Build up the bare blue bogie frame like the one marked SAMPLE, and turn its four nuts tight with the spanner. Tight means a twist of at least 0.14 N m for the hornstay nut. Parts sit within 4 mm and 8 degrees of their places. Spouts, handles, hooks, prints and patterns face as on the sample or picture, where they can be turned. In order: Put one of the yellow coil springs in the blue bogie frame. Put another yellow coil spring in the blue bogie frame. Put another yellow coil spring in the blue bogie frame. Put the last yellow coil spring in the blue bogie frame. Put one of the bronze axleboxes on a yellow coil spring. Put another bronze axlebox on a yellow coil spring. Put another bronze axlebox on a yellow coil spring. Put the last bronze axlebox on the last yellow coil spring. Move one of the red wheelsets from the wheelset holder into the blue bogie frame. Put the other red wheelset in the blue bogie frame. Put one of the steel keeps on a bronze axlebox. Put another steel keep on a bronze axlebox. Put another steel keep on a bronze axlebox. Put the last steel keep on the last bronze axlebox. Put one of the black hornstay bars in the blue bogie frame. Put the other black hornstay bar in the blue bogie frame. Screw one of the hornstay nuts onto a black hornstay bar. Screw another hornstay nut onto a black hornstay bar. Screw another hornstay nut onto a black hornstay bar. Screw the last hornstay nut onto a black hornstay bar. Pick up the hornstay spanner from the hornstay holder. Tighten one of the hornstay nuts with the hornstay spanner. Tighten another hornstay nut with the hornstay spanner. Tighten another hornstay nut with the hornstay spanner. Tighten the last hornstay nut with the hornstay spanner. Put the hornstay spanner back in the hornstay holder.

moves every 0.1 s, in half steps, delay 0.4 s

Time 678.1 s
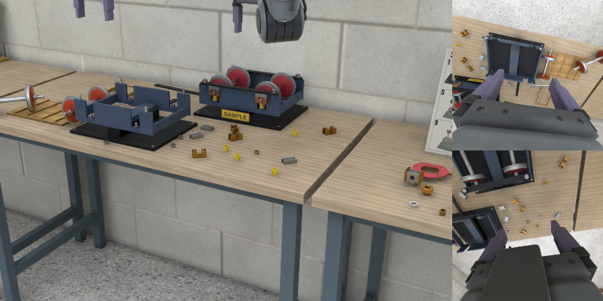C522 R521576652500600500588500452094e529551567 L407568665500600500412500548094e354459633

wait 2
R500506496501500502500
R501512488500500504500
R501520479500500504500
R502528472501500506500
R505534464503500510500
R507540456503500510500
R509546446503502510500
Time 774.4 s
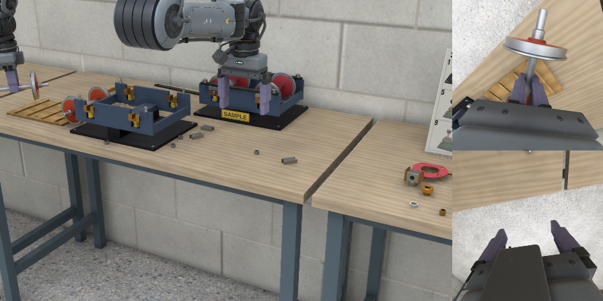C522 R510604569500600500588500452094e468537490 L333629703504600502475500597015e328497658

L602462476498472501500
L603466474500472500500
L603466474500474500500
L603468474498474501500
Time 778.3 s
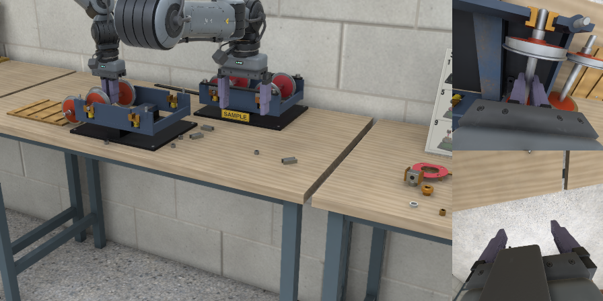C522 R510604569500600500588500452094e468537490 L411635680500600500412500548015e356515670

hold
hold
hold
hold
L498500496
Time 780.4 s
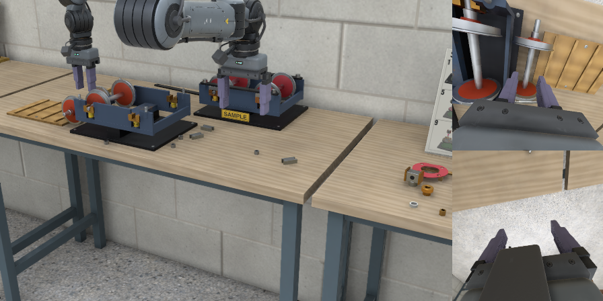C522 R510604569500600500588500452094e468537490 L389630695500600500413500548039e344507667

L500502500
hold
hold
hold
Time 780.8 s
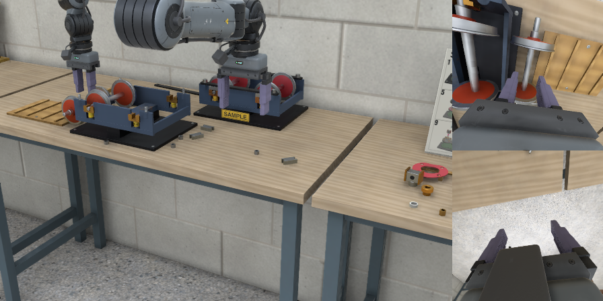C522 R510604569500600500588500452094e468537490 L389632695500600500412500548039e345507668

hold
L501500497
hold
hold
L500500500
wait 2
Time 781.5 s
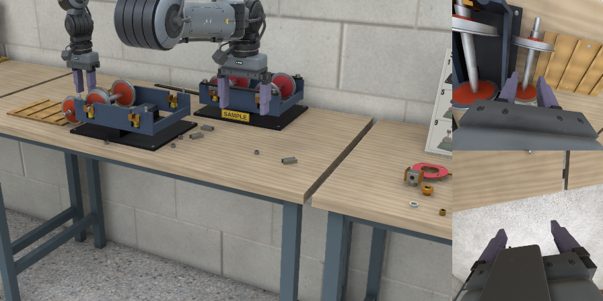C522 R510604569500600500588500452094e468537490 L389632695500600500412500548039e345507668

L500516500
L500534500
L501546497
L499548498
L499538498
L500524500500500500469
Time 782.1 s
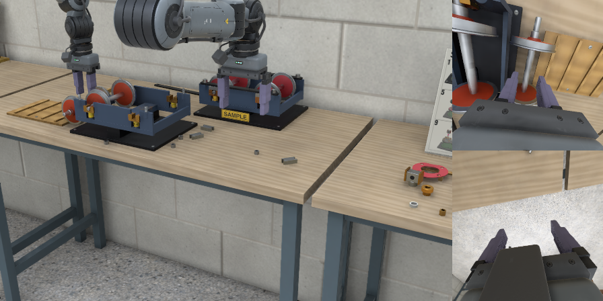C522 R510604569500600500588500452094e468537490 L389636695500600500412500548039e347510668

L501512502
L501504502
hold
hold
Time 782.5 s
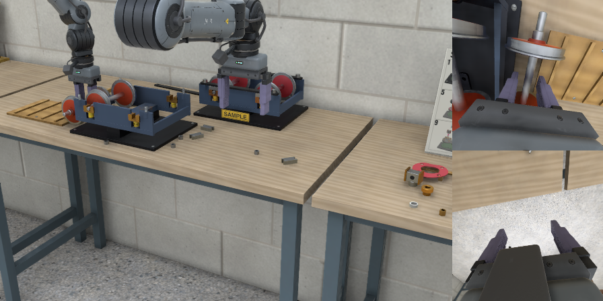C522 R510604569500600500588500452094e468537490 L389644694500600500412500548039e351515667

hold
hold
hold
hold
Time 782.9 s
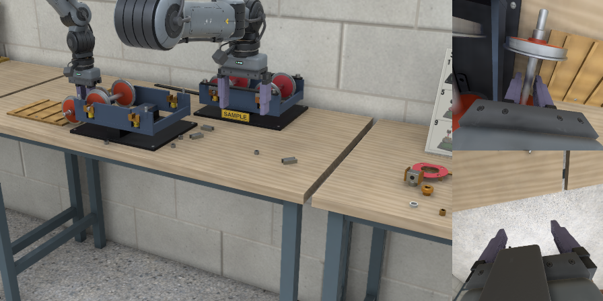C522 R510604569500600500588500452094e468537490 L389645694500600500412500548015e351515667

L495484503
L491462504
L492424511
L496388511
L510380502e455436500
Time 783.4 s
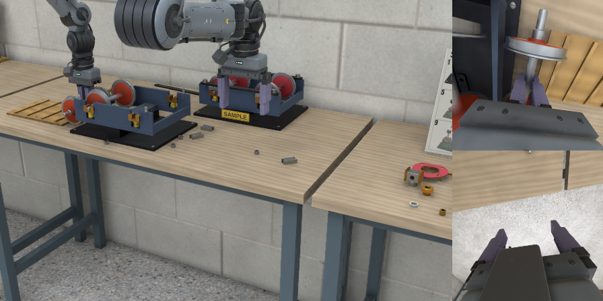C522 R511604569500600500588500452094e468537490 L388644694500600499413500548015e351515667

L524390490e471448501
L548406476e489464505
L565420468
L578442459
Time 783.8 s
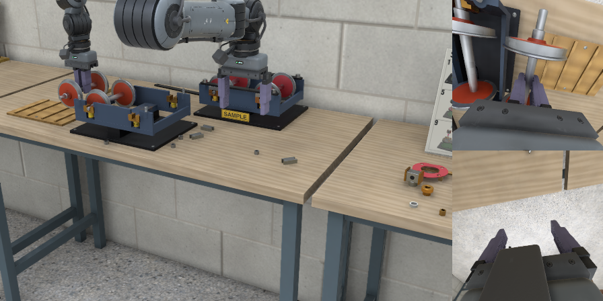C522 R510604569500600500588500452094e468537490 L388625694500600500412500548015e341504667

L585460456
L588478452
L590488451
L590498451e573530526
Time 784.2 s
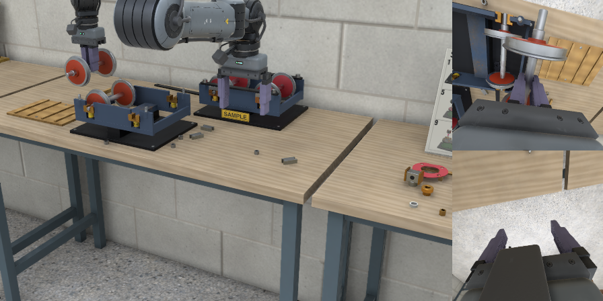C522 R510604569500600500588500452094e468537490 L400609687500600500412500548015e341499669

L590504451e577530525
L586508453e578532517
L583512452e584534512
L583520455e585538505
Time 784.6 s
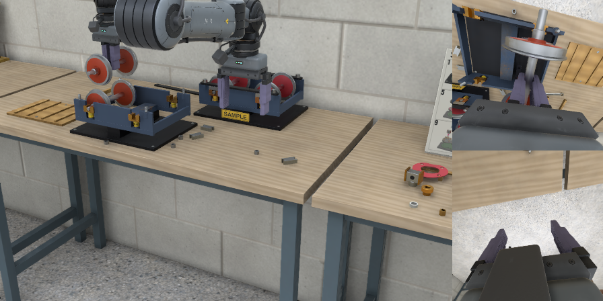C522 R510604569500600500588500452094e469537490 L419608676500600500412500548015e354505674

L580530458e582538500
L561540465e567538491
L539544479e547532488
L516532492e526522489
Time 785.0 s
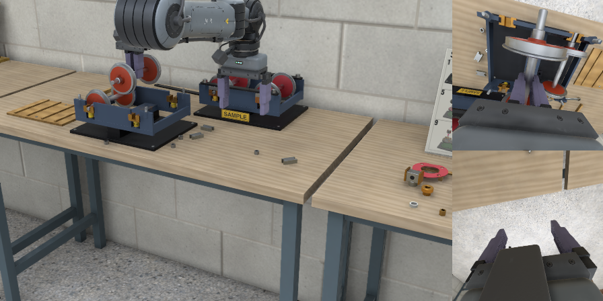C522 R510604569500600500588500452094e469537490 L438613665500600500412500548015e372513676

L504516500500500500500e511510495
L499504503e504502498
L499498503e502500499
L499496503
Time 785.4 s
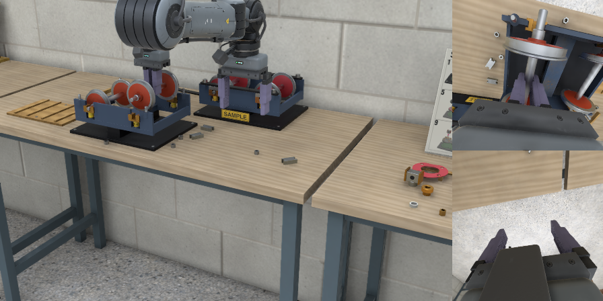C522 R510604569500600500588500452094e469537490 L448624659500600500412500548015e383521674

hold
hold
hold
L501492502
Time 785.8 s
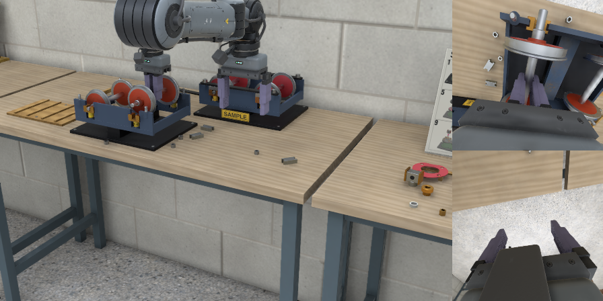C522 R510604569500600500588500452094e468537490 L448626659500600500413500548015e383522673

hold
L501494502
L501496502
L501504502
L501514502
L499520503
L499520503
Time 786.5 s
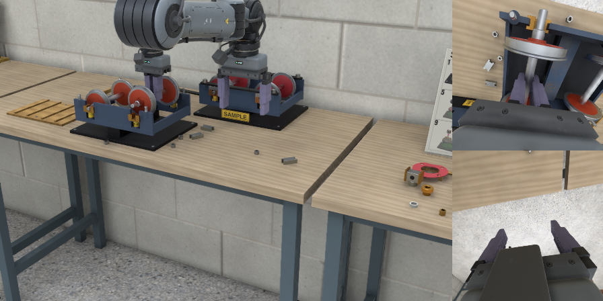C522 R510604569500600500588500452094e468537490 L448626659500600500412500548015e383522673

L501516502
L503508501
L501500502
hold
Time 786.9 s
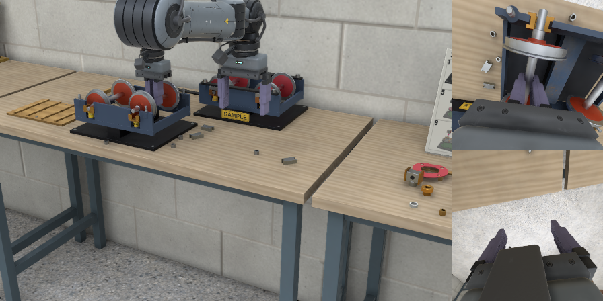C522 R510604569500600500588500452094e468537490 L448631660500600500413500548015e384525671

hold
hold
hold
hold
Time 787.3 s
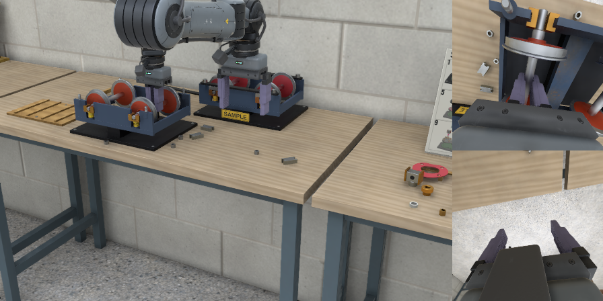C522 R510604569500600500588500452094e468537490 L448635659500600500413500548015e385526670

L500492504
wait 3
L501500502500500500517
hold
hold
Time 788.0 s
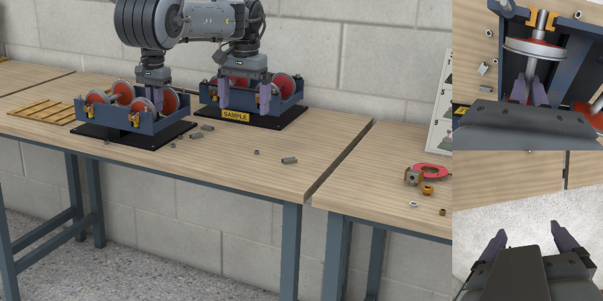C522 R510604569500600500588500452094e468537490 L448635660500600500413500548015e385526670

hold
hold
hold
L497498499
L497488499e499490507
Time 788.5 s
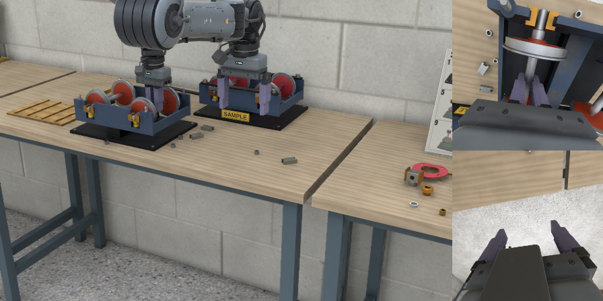C522 R510604569500600500588500452094e468537490 L448635660500600500413500548032e385526670

L498472501
L500450500
L500434500
L500434500
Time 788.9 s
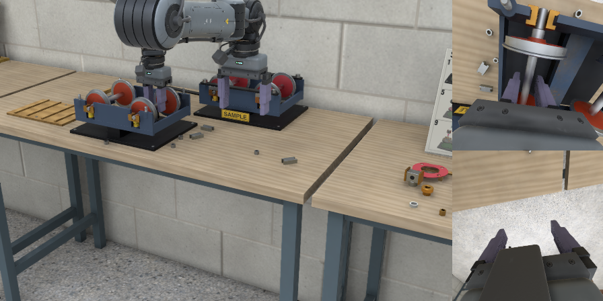C522 R510604569500600500588500452094e468537490 L448634660500600500413500549032e385525671

L500444500
L500462500
L501478502
L500490500
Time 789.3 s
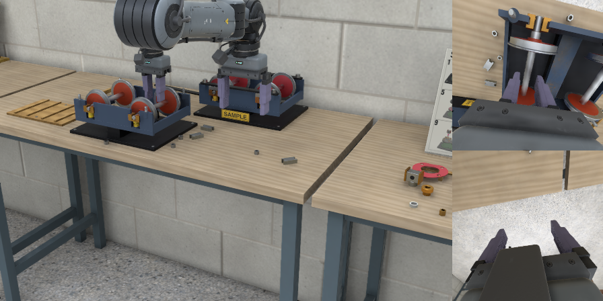C522 R510604569500600500588500452094e468537490 L448623660500600500413500548032e382520674

hold
hold
hold
hold
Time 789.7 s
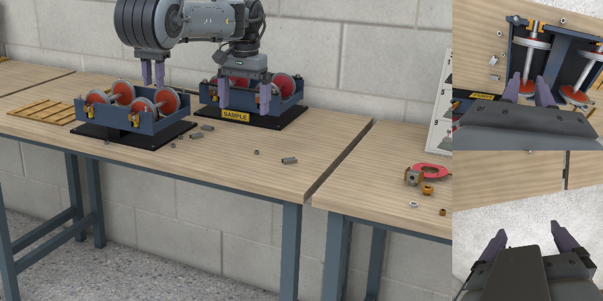C522 R510604569500600500588500452094e468537490 L448615660500600500412500548032e381518675

hold
L501500497
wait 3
B501498497
B504495487
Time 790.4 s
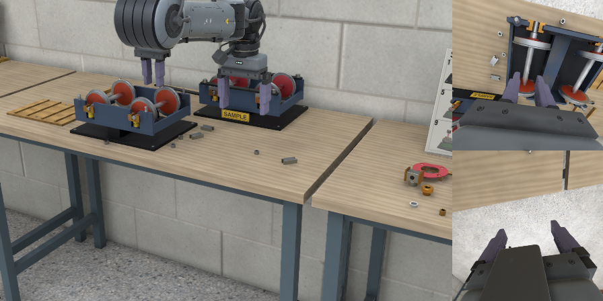C522 R510604569500600500588500452094e468537490 L448615660500600500413500548032e381518675

L502500499 B507490472
B510486458
B513481447
B515478438
B517476431
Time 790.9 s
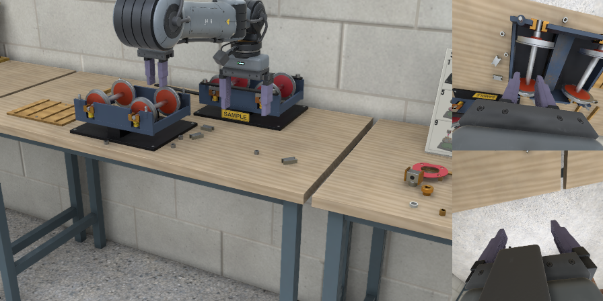C522 R513604567500600500586500449094e468537489 L454615660500600500415500552032e388518678

B517475428
B517474429
B516476433
B515478439
